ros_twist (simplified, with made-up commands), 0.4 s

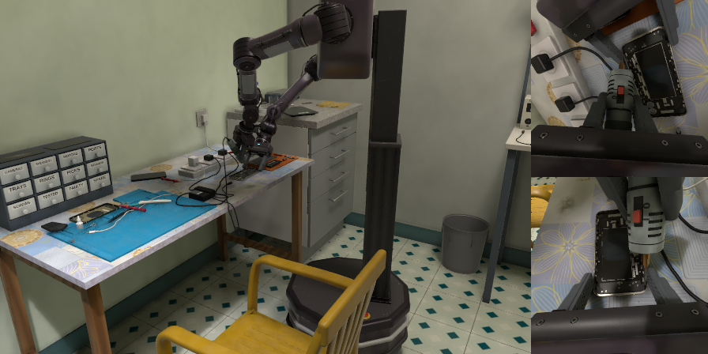R 451 -139 17, 19 68 -70, 96 -27 0, 76. L 499 -96 86, 35 -18 -92, -64 67 -38, 34. Base. Camera -82 1595 603, 25 -91 -33, -97 -26 -2

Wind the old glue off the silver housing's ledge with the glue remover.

right_twist: {linear: {x: 0.000, y: 0.000, z: 0.000}, angular: {x: 0.00, y: 0.00, z: 0.00}}
right_gripper: {position: 0.069}
left_twist: {linear: {x: 0.009, y: 0.017, z: 0.003}, angular: {x: 0.04, y: -0.01, z: -0.01}}
left_gripper: {position: 0.000}
cmd_vel: {linear: {x: 0.000, y: 0.000}, angular: {z: 0.000}}
